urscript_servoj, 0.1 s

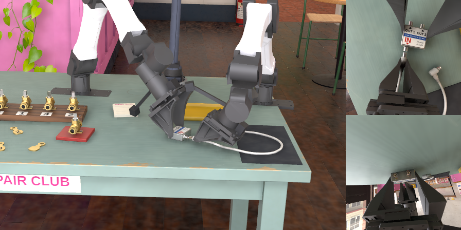R joints 41 25 107 7 73 -19, 397 41 816, 28 63 -73, -92 40 0, 54. L joints 11 42 80 63 63 77, 440 106 818, -16 -44 -89, -92 39 -3, 12. Camera 1857 145 1390, -94 -7 -34, -9 100 3
servoj([0.7155, 0.4296, 1.8747, 0.1280, 1.2734, -0.3294]) # right
rq_move(71) # right
servoj([0.1953, 0.7372, 1.3881, 1.0968, 1.0951, 1.3406]) # left
rq_move(213) # left

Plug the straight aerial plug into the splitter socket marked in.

rq_move(105) # right
servoj([0.2032, 0.7372, 1.3881, 1.0968, 1.1044, 1.3462]) # left
rq_move(247) # left
